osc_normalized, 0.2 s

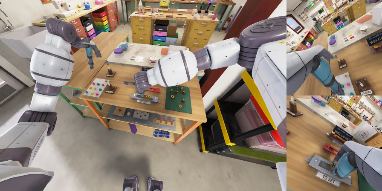R 641 33 898, -7 1 -100, 98 -20 -7, 4, tips 22 41 153, 24 74 155, 9 56 79. L 763 381 1098, 0 0 -100, -100 0 0, 119, tips 21 13 152, 30 -130 154, 6 -130 154. Base. Camera 167 4 1478, 62 4 -79, 6 -100 0

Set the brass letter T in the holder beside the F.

[0.000, 0.000, -0.023, 0.000, 0.000, 0.000, 1.00, 0.000, 0.000, 0.000, 0.000, 0.000, 0.000, 0.000, 0.000, 0.000, 0.000, 0.000, 0.000, 0.000, 0.000, 0.000, -1.00, 0.000, 0.000, 0.000, 0.000, 0.000, 0.000, 0.000, 0.000, 0.000, 0.000, 0.000, 0.000]
